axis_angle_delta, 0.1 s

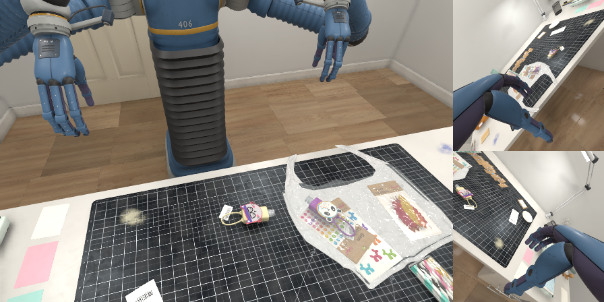R 756 -280 986, -2 -4 -100, 100 -2 -2, 90, tips 15 -12 143, 23 94 142, 6 93 142, -10 94 137. L 638 334 955, 3 -6 -100, -97 22 -4, 89, tips 15 11 144, 24 -93 142, 6 -93 142, -9 -32 71. Camera 1247 -87 1290, -70 16 -69, 23 97 -1

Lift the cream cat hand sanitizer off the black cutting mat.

right position: 2.6 4.6 -1.8; rotation: -0.81 -0.12 -0.58 1.8; gripper: 7.1; thumb: 0.0 1.2 0.0; index: 0.0 -1.1 0.0; middle: 0.0 -1.0 0.0; ring: 0.0 -1.0 0.0
left position: 0.6 -0.5 0.6; rotation: -0.25 -0.19 -0.95 10.0; gripper: 7.1; thumb: 0.0 -1.1 -0.1; index: 0.0 1.0 0.0; middle: 0.0 1.1 0.0; ring: 0.0 0.0 0.0
